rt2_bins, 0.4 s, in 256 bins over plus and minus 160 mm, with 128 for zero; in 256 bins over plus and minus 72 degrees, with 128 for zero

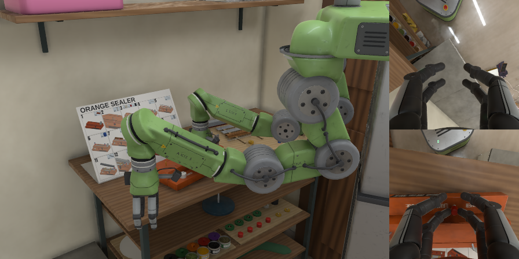R 473 -106 62, 0 0 -100, 36 93 0, 25, tips 18 -21 146, 18 20 147, -18 13 148, -18 -13 148. L 423 360 144, 0 0 -100, -43 90 0, 35, tips 18 25 147, 18 -25 147, -18 -25 147, -18 25 147. Base. Camera -12 1027 716, 38 -84 -38, -91 -41 -1

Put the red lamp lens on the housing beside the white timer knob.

0 129 128 124 128 128 128 205 128 128 128 128 128 128 128 128 128 128 128 128 128 128 128 128 128 128 184 128 128 128 128 128 128 128 128 128 128 128 128 128 128 128
